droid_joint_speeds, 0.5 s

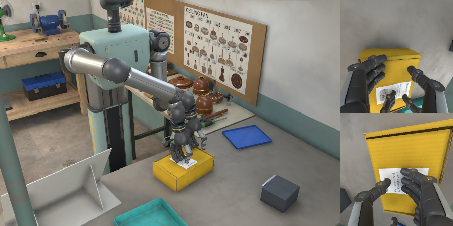R joints 100 -3 -124 87 -55 0 -5, 539 44 896, 21 2 -98, -97 -9 -21, 22, tips 0 -21 145, 23 18 147, 0 18 146, -23 18 146. L joints 3 -2 -7 119 -27 -104 -142, 506 163 902, 34 5 -94, 93 9 34, 50, tips 0 35 145, 23 -30 145, 0 -33 147, -23 -33 146. Torso joints 788. Base. Camera 1515 -747 1834, -70 52 -48, 59 80 0

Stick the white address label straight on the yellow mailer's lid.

[0.02, 0.00, 0.03, 0.24, -0.03, -0.11, 0.20, 0.78, 0.000, 0.000, 0.000, 0.000, 0.002, -0.002, 0.000, 0.001, -0.002, 0.000, 0.003, 0.000, 0.00, 0.00, 0.00, 0.00, 0.00, 0.00, 0.00, 0.61, 0.000, 0.000, 0.000, 0.000, -0.007, 0.001, 0.000, 0.000, 0.000, 0.000, 0.000, 0.000, 0.000, 0.000, 0.000, 0.000]
